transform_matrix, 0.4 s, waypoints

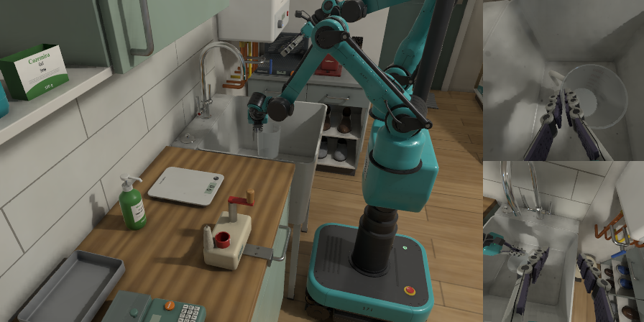R 505 -299 598, 69 1 -72, 1 -100 0, 60. L 585 -94 291, 14 -59 -80, -97 -25 2, 6. Camera 234 1313 1089, 24 -79 -56, -96 -28 -2
right matrix: 0.720 0.007 0.694 0.505 0.001 -1.000 0.008 -0.299 0.694 -0.005 -0.720 0.598; gripper: 0.060
left matrix: 0.213 -0.967 0.138 0.585 -0.767 -0.253 -0.589 -0.094 0.605 0.019 -0.796 0.291; gripper: 0.006

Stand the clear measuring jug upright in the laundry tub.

right matrix: 0.720 0.007 0.694 0.505 0.003 -1.000 0.007 -0.299 0.694 -0.003 -0.720 0.598
left matrix: 0.139 -0.988 0.070 0.585 -0.785 -0.153 -0.600 -0.110 0.604 0.029 -0.797 0.182; gripper: 0.000
